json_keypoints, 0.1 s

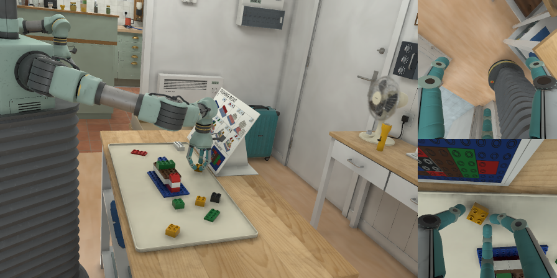R 548 -403 34, 0 0 -100, -84 -54 0, 37, tips 0 -53 147, 12 7 147, -12 7 147. L 417 408 230, 0 0 -100, 71 -71 0, 142, tips 0 82 147, 71 -41 147, -71 -41 147. Base. Camera -472 -1247 648, 73 58 -35, 65 -75 12
{"right": {"points": [547.7, -402.7, 153.9, 571.9, -387.3, 33.9, 523.7, -418.3, 33.8], "thumb": [0.0, -52.7, 146.9], "index": [11.8, 6.5, 146.6], "middle": [-11.9, 6.9, 146.6]}, "left": {"points": [416.8, 408.3, 349.6, 473.7, 350.3, 229.7, 359.4, 465.3, 229.5], "thumb": [0.0, 82.0, 146.6], "index": [71.1, -41.0, 146.5], "middle": [-71.1, -41.0, 146.5]}, "base": [0.0, 0.0, 0.000]}

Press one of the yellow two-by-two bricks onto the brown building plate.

{"right": {"points": [547.9, -403.0, 146.4, 572.3, -387.6, 26.5, 524.2, -418.6, 26.4], "thumb": [0.0, -52.7, 146.5], "index": [11.6, 6.6, 146.6], "middle": [-12.1, 7.1, 146.6]}, "left": {"points": [416.9, 408.2, 349.6, 473.8, 350.3, 229.7, 359.5, 465.2, 229.5]}}
